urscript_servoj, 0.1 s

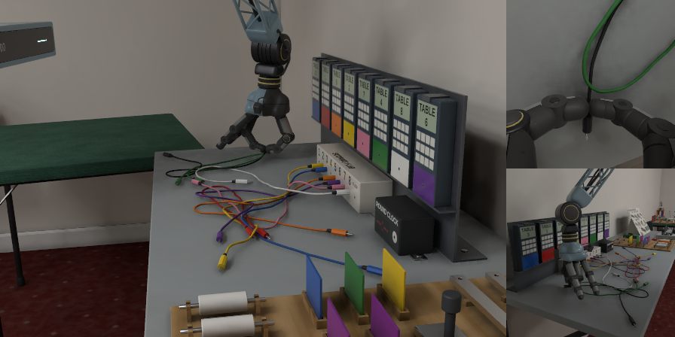R joints -6 70 36 88 -49 41 -98, 665 375 21, -8 3 -100, -94 32 8, 0, tips 0 -14 158, 30 119 161, 0 8 160, -30 120 161. Torso joints 627. Base. Camera 704 -1193 411, -5 96 -27, 100 4 -3
servoj([-0.1124, 1.2152, 0.6232, 1.5421, -0.8489, 0.7224, -1.7099])
rq_move(255)
set_thumb([0.000, -0.014, 0.158])
set_index([0.030, 0.119, 0.161])
set_middle([0.000, 0.008, 0.160])
set_ring([-0.030, 0.120, 0.161])
set_torso([0.627])
set_base([0.000, 0.000, 0.0000])

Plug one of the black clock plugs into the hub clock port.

servoj([-0.0747, 1.2132, 0.6653, 1.5357, -0.8084, 0.7686, -1.7607])
set_thumb([0.000, -0.010, 0.156])
set_index([0.030, 0.113, 0.167])
set_middle([0.000, 0.001, 0.156])
set_ring([-0.030, 0.118, 0.162])
set_base([0.000, 0.000, 0.0004])
